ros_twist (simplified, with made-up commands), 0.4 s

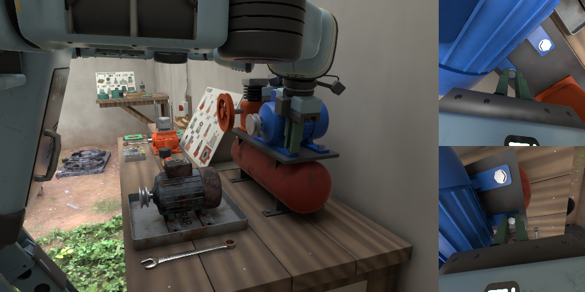R 571 -99 189, 1 16 -99, -4 -99 -16, 14. L 656 72 189, 0 -16 -99, -51 85 -14, 14. Base. Camera 185 -695 378, 32 91 -26, 94 -34 -2

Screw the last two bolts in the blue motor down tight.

right_twist: {linear: {x: 0.001, y: 0.001, z: 0.000}, angular: {x: 0.00, y: 0.25, z: -1.56}}
right_gripper: {position: 0.025}
left_twist: {linear: {x: 0.000, y: 0.000, z: 0.000}, angular: {x: 0.00, y: -0.28, z: -1.58}}
left_gripper: {position: 0.025}
cmd_vel: {linear: {x: 0.000, y: 0.000}, angular: {z: 0.000}}
